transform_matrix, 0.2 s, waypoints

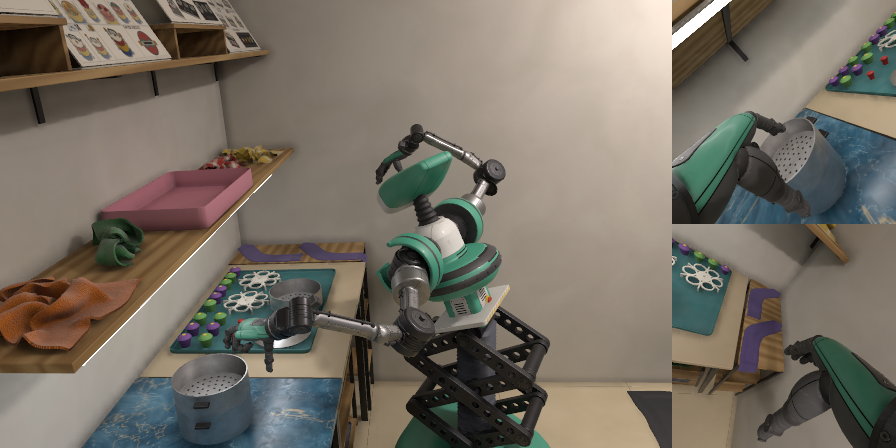R 413 -326 337, 2 0 -100, 100 0 2, 96, tips 15 -12 123, 21 106 124, 4 106 125, -13 107 122, -28 104 102. L 292 736 187, 37 2 -93, -93 -3 -37, 96, tips 15 12 123, 23 -102 126, 6 -106 125, -10 -40 66, -22 -39 60. Base. Camera -535 1614 885, 51 -80 -31, -86 -51 -8
right matrix: 0.002 1.000 0.023 0.413 1.000 -0.002 -0.001 -0.326 0.000 0.023 -1.000 0.337; gripper: 0.096; thumb: 0.015 -0.012 0.123; index: 0.021 0.106 0.124; middle: 0.004 0.106 0.125; ring: -0.013 0.107 0.122; little: -0.028 0.104 0.102
left matrix: 0.037 -0.930 0.367 0.292 -0.999 -0.033 0.017 0.736 -0.004 -0.367 -0.930 0.187; gripper: 0.096; thumb: 0.015 0.012 0.123; index: 0.023 -0.102 0.126; middle: 0.006 -0.106 0.125; ring: -0.010 -0.040 0.066; little: -0.022 -0.039 0.060
base: 0.000 0.000 0.000

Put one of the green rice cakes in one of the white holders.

right matrix: 0.002 1.000 0.011 0.417 1.000 -0.002 -0.002 -0.325 -0.002 0.011 -1.000 0.345
left matrix: 0.037 -0.930 0.365 0.295 -0.999 -0.033 0.016 0.735 -0.003 -0.366 -0.931 0.197; index: 0.024 -0.106 0.124; middle: 0.007 -0.106 0.126; little: -0.021 -0.039 0.059
